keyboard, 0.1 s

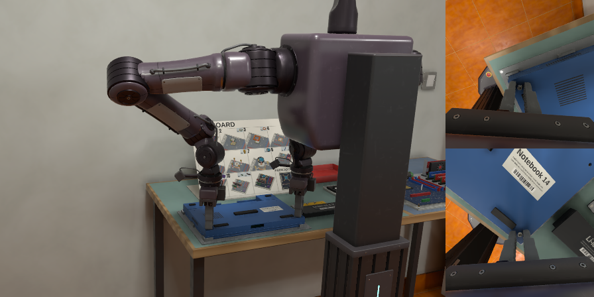R 252 524 1323, 0 100 0, 36 0 93, 11. L -27 525 1217, 0 100 0, 8 0 100, 14. Base. Camera 570, 1 24 97, 100 -2 0

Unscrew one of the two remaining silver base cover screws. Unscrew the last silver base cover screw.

R> q10 x11 L> q10 x11
